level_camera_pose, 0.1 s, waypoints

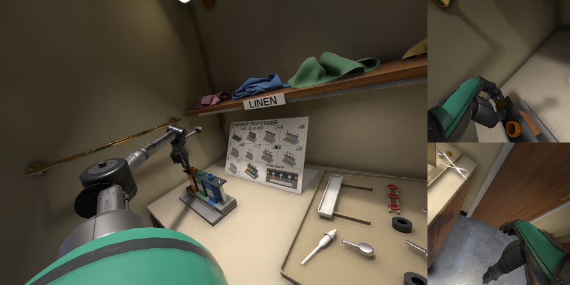R 372 347 -165, 0 100 0, 91 0 41, 96, tips 15 -12 123, 21 106 124, 4 106 125, -13 107 122, -28 104 102. L -222 295 748, 1 100 0, 49 -1 -87, 18, tips 14 -30 123, 23 -64 125, 6 -63 125, -10 -42 56, -22 -41 51. Base. Head 67 9. Camera 441, -8 27 96, 96 27 0
R593587209500600500591500541096t500500500i500500500m500500500r500500500l500500500 L445574437501600500549499413018t500500500i500500500m500500500r500500500l500500500 B500500500 E500500

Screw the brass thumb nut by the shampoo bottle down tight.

L445574437502600499470500404005t502488496i499508498m500506497r500499499l500499500 E497502
